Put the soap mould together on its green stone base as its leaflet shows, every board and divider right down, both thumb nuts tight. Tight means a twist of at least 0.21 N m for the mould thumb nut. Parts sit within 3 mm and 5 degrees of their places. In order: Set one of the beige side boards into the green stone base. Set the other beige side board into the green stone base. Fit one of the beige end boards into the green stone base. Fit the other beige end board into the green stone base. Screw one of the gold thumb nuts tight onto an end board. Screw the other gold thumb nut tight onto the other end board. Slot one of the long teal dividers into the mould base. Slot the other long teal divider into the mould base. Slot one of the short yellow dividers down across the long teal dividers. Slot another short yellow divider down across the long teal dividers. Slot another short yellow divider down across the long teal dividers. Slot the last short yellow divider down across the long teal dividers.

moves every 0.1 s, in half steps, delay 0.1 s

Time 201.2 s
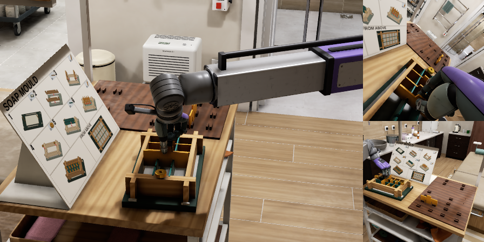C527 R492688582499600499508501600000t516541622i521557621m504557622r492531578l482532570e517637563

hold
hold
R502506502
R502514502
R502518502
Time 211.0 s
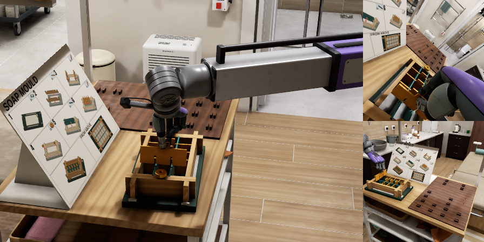C527 R491679572500600499510501599000t516543621i522558622m504558622r492531578l482532570e515629554

R503496503
R503496505
hold
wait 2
R500502500506500499500
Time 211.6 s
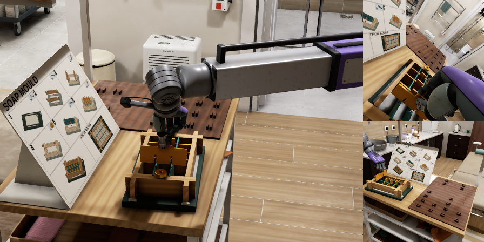C527 R491679573500600499510501599000t516543621i522558622m504558622r492531578l482532570e515628555

R500504498512500497500
R499508496516500497500
R502506498516498497500
R502506500
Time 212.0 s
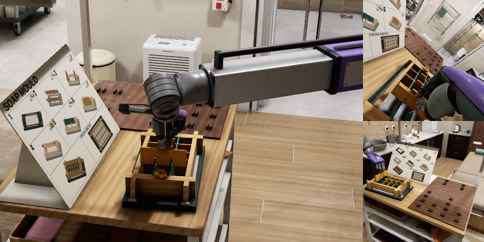C527 R491680572502600508510492599000t516543621i522558622m504558622r492531578l482532570e514632550

R502506500
R502508502
R502508502
hold
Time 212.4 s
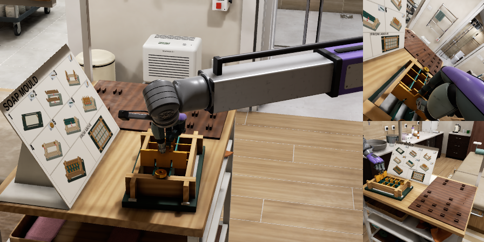C527 R491682572503600509509490599000t516543621i522558622m504558622r492531578l482532570e514634549

hold
hold
R501500504500502498500
R499504504
R499514504500502498500
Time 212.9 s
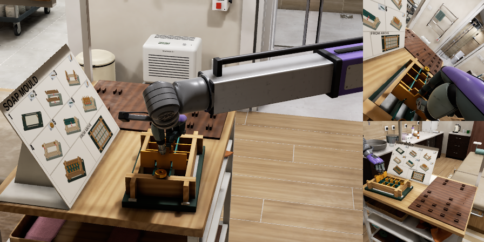C527 R491682572503600509510490599000t516543621i522558622m504558622r492531578l482532570e513635549

R500522502
R502520502
R502514502
R502508502
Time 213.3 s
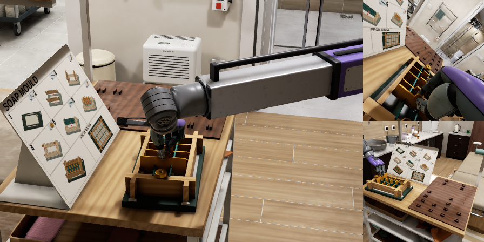C527 R491686572504599509510490599000t516543621i522558622m504558622r492531578l482532570e513638549

R502508502
hold
hold
hold
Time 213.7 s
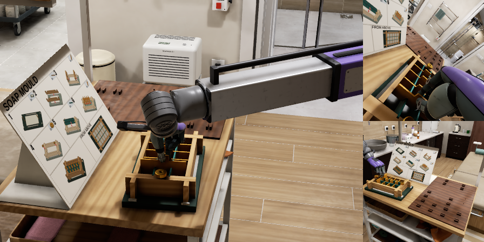C527 R491688572504599509510490599000t516543621i522558622m504558622r492531578l482532570e513639549

R503500503498500500500
R501504504497498503500
R501514504
R502520502
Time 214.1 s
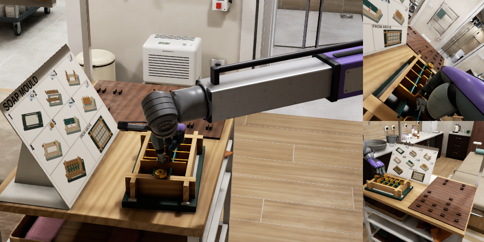C527 R491689572503600508509492599000t516543621i522558622m504558622r492531578l482532570e514640550

R502520502
R500514502
hold
hold
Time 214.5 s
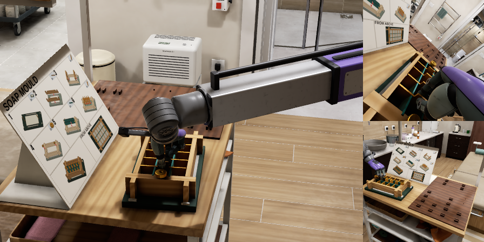C527 R490693572503600508509492599000t516543621i522558622m504558622r492531578l482532570e514643550

hold
R502502502
hold
R502502502
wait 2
Rt500504498i500498499m500499499
Rt500499500i500499500m500499500
Ri500501500m500501500
Rt500499500
R501498504t500499500i500501500m500502500
R501494504t500499500i500502500
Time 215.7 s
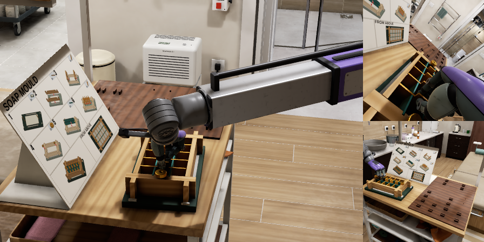C527 R491693572503600508509492599003t516541621i522559622m504560622r492531578l482532570e514643550

R502480502t500497500i500503500m500503500
R502466502t500496500i500504500m500502500
R502442502t500493501i501504501m501502501
R501422504t500493501i501503501m502502501
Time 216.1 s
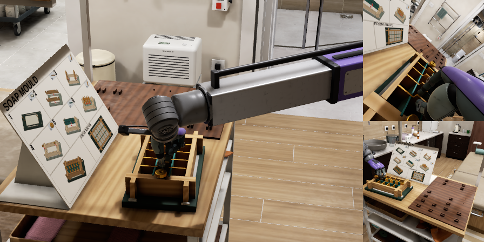C527 R491689572503600508509492599009t516538621i522563622m504562622r492531578l482532570e514639550

R502402502
R502392502t499497501i501500500m501501500
R502406502i501499500
R503430503
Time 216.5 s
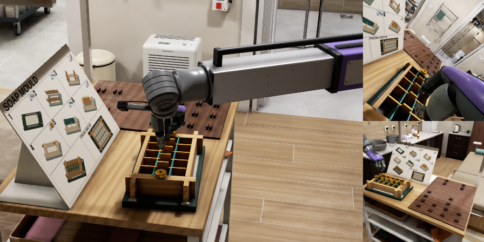C527 R491669572503600508509492599018t515532622i524565623m506564623r492531578l482532570e514623550

R503462503
hold
hold
R500498502
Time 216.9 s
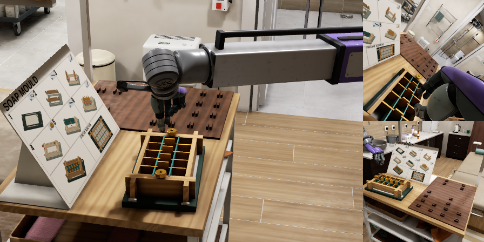C527 R491665572503600508509492599018t515531622i524564623m506564623r492531578l482532570e514619550

hold
hold
hold
hold
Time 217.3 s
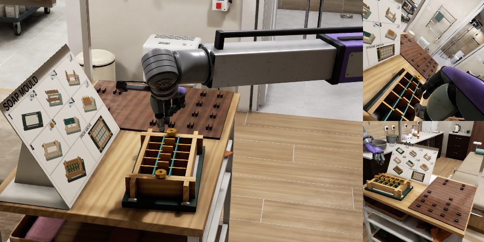C527 R490665572503600508509492599018t515531622i524564623m506564623r492531578l482532570e513619550

hold
hold
hold
hold
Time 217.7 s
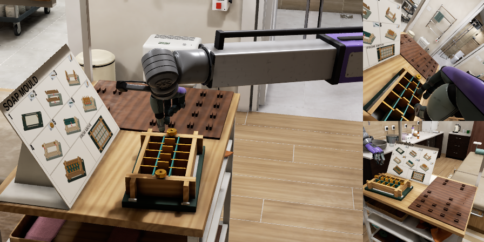C527 R490665572503600508509492599018t515531622i524564623m506564623r492531578l482532570e513619550

done
